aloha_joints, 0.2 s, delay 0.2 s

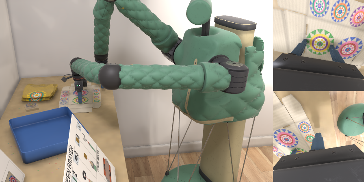R joints 135 -8 137 138 77 37 8, 450 -481 42, 1 4 -100, -93 37 1, 0. L joints 95 -15 -102 78 -83 78 -106, 613 -423 17, 0 0 -100, -30 -95 0, 77. Torso joints 506. Base. Camera 1042 1259 825, -39 -82 -41, -90 43 0
[1.654, -0.256, -1.779, 1.367, -1.450, 1.364, -1.846, 0.70, 2.362, -0.140, 2.386, 2.408, 1.337, 0.651, 0.144, 0.00, 0.506, 0.000, 0.000, 0.000]

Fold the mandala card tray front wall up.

[1.645, -0.259, -1.787, 1.362, -1.457, 1.356, -1.847, 0.70, 2.334, -0.110, 2.411, 2.402, 1.395, 0.622, 0.095, 0.00, 0.506, 0.000, 0.000, 0.000]
